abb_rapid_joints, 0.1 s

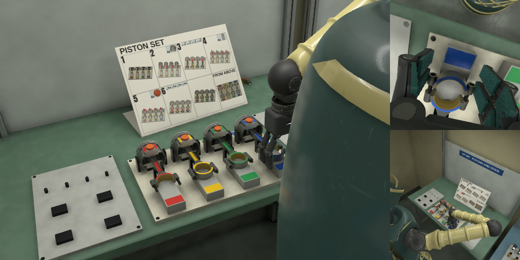R joints 120 54 37 137 -98 -58 -92, 493 -243 47, 0 0 -100, 20 98 0, 74. Torso joints 740. Base. Camera -108 410 675, 72 -46 -52, -56 -82 -5
MoveAbsJ [120.2,53.6,36.6,136.5,-98.3,-58.5,-91.8], vmax, fine, tool0;
g_MoveTo 74.4;
Set_torso [740.4];
Set_base [0.0,0.0,0.0];

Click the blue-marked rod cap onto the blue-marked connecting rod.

MoveAbsJ [120.3,53.4,36.7,135.9,-97.9,-58.3,-92.4], vmax, fine, tool0;
g_MoveTo 64.9;
Set_base [0.1,0.0,0.0];
